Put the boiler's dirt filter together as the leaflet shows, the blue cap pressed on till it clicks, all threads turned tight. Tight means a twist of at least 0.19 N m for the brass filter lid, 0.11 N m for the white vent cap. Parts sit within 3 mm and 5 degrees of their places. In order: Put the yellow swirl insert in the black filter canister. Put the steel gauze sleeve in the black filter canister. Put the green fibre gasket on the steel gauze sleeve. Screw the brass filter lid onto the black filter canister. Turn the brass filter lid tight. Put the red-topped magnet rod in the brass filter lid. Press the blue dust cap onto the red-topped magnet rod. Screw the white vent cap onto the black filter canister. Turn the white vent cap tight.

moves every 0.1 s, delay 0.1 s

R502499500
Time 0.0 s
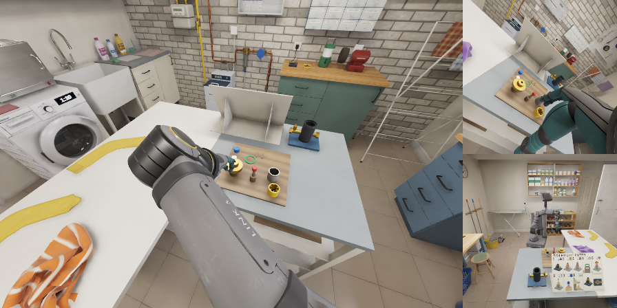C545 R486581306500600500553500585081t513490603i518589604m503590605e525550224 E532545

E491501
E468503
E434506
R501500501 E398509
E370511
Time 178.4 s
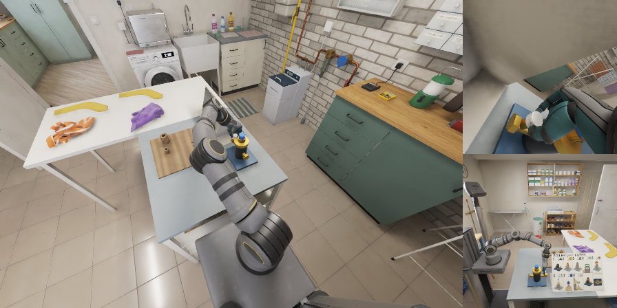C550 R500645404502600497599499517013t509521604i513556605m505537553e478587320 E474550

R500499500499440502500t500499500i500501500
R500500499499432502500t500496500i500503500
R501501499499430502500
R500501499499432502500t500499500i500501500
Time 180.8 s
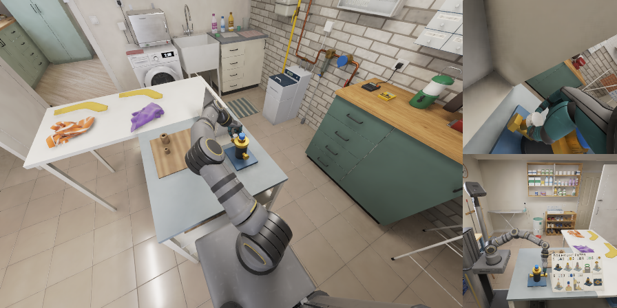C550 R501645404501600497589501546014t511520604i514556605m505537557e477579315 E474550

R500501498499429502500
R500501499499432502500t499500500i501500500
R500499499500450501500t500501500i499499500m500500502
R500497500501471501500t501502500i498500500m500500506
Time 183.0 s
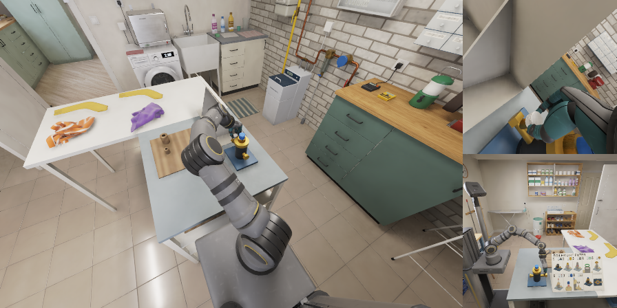C550 R500645404501600497592501538011t511523604i513554605m506537554e477584317 E474550

R500499499500520499500t502508498i501493498
R501499499500509500500t501499500i500499500m500499501
R500499500500492501500t501498500i500501500
R501499500499469501500t501498500
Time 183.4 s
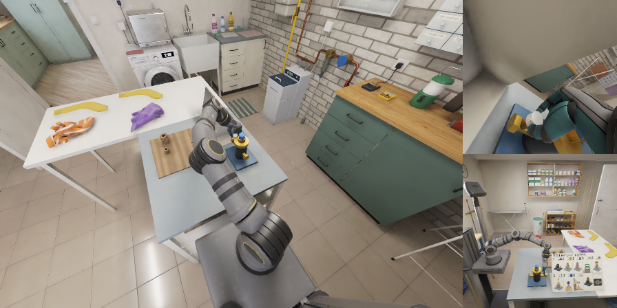C550 R500645404502600497599499513012t511522604i513556605m506537554e478588321 E474550

R500499500499448502500e492459466
R501499499499435502500t500499500i500500499
R501500499499431502500t500497500i500503500
R501501499499429502500i500503500
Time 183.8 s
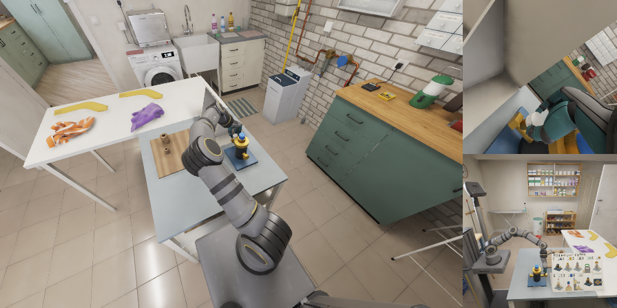C550 R500645404501600496578502562014t512520604i513557605m506537554e478573311 E474550

R500500499500440501500t500499500i500501500m500500501
R500498500501461501500m500500504
R499497500501481501500t501505500i499496500m500500508
R500498500500493501500
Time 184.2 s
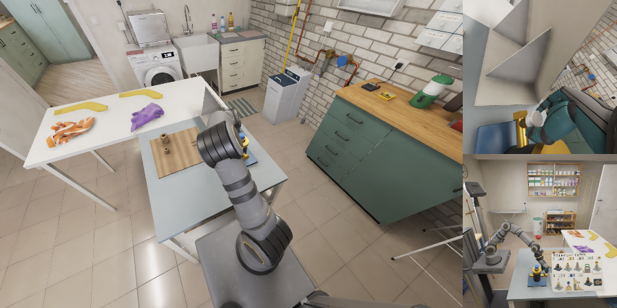C550 R500645404502600497528503596017t512518604i513558605m506537556e491562309 E474550

R500499501500497501500
R501499501500498500500t501501500i501498500
R501501500500510500500t501508498i502491497m500500499
R501501500500532499500t502516496i503484495m500500497
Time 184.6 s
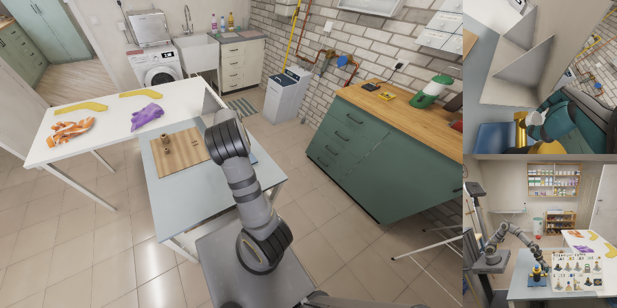C550 R500645404502600497524503597013t512521604i513557605m506537562e493561309 E474550

R500501500500553499500t501518494i502483494
R500499501501565497500t501518495i502484495m500500497
R500498501502570497500i502484495m500500497
R500498501502571496500t503517495
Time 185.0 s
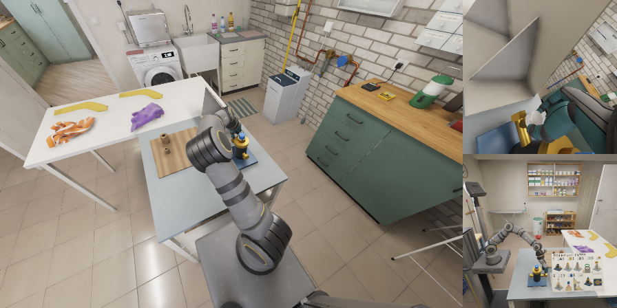C550 R501645404501600496571503571010t511522604i513554604m506537559e477575312 E474550

R500499500502560497500m500500497
R500499499501539497500
R500499499500520499500t503509498i501492498m500500499
R500499500500508500500t500499500i500499500m500500501
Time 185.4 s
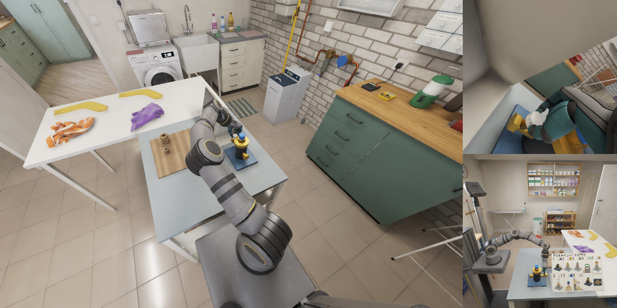C550 R500645403502600497599499517010t510523604i513555605m506537555e477588320 E474550

R500499500499492501500i500501500m500500502
R500499500499469501500t500498500
R500499500499448502500t501500500i500499499
R501500499499435502500t500499500i500499500
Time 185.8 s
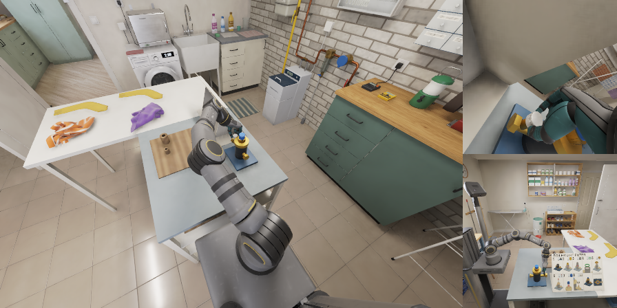C550 R500645404501600497595500530014t510521604i513557605m506537557e476583316 E474550

R501500499499430502500t499497500i500502500
R501501499499429502500t499496500i500503500
R500499500500440502500t500499500i500501500
R500498500501461501500t501501500m500500502
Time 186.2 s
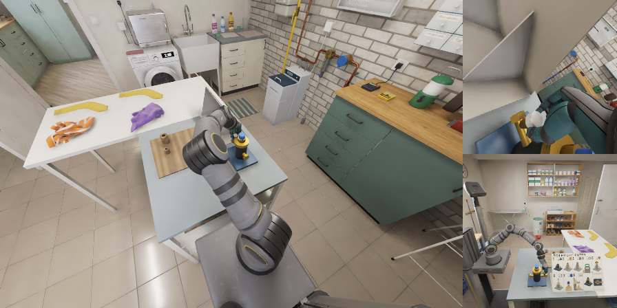C550 R500646404501600495549504587017t510518604i513559605m506537557e487565310 E474550

R500497501502480501500t503506500i500496500m499500505
hold
R500499501500497500500i500496500
R500499500500498500500m500500501
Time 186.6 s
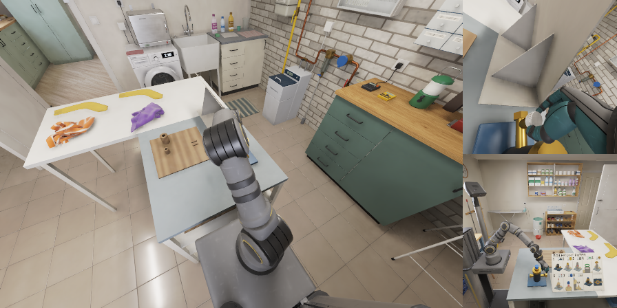C550 R500645404502600497525502597013t512521604i513556605m505537562e493561309 E474550

Rt501510498i501491498m500500499
Rt502517495i502484494m500500497
Rt502518494i503483493
Rt502519494i503482494m500500497
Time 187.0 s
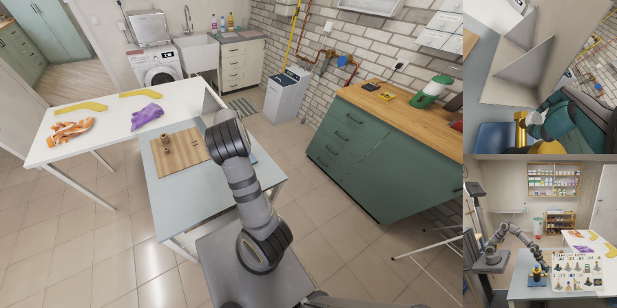C550 R500645403502600497523502597010t512523604i513554605m505537559e493561309 E474550

Rm500500497
hold
R500500501500503500500m500500497
R501501500499522500500
R501500500500543499500t502517495i501484495m500500498
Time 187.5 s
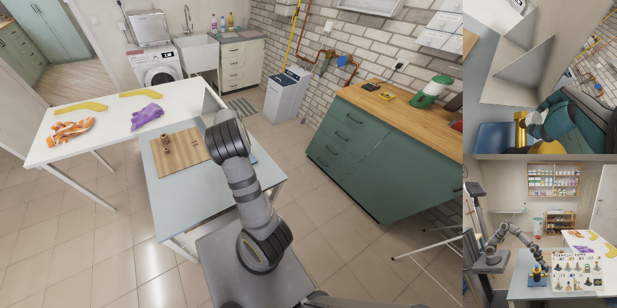C550 R500645404502600497525502597010t512523604i514554605m505537556e491562309 E474550

R500499500500561498500i501485495m500500498
R500499500501568497500t502516495i501486495
R500499500502571497500t501515496m500501498
R500499500502567496500t501514496i502487496
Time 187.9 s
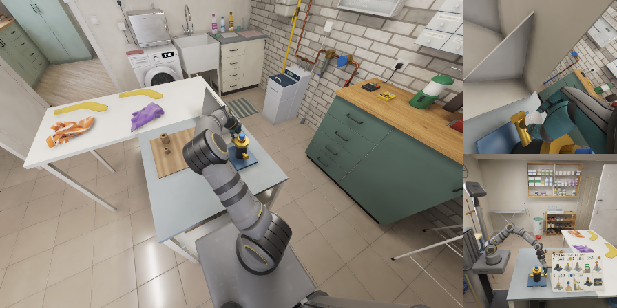C550 R501645404500600496578502563010t512523604i513554605m505537554e476578313 E474550

R500499500501550497500
R500499500500529498500t502510497i502490497
R501499499500513499500t501503499i500496499
R501499499500502500500t501499500i500500499
